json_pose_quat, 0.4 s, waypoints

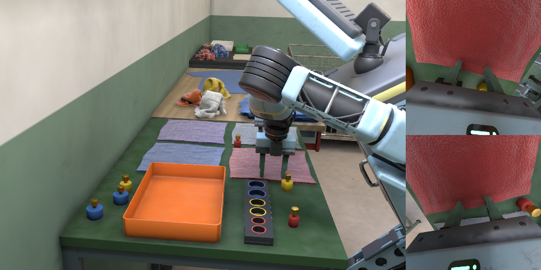R 360 -275 23, 0 7 -100, 100 5 1, 49. L 347 -52 23, 0 -6 -100, -100 -6 0, 51. Base. Camera 391 1072 530, 14 -93 -33, -99 -16 2
{"right": {"position": [0.360, -0.275, 0.023], "rotation": [0.024, -0.688, -0.724, -0.028], "gripper": 0.049}, "left": {"position": [0.347, -0.052, 0.023], "rotation": [0.021, 0.726, -0.687, 0.021], "gripper": 0.051}, "base": [0.000, 0.000, 0.000]}

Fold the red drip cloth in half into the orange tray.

{"right": {"position": [0.360, -0.275, 0.019], "rotation": [0.023, -0.688, -0.725, -0.029]}, "left": {"position": [0.347, -0.053, 0.017]}}
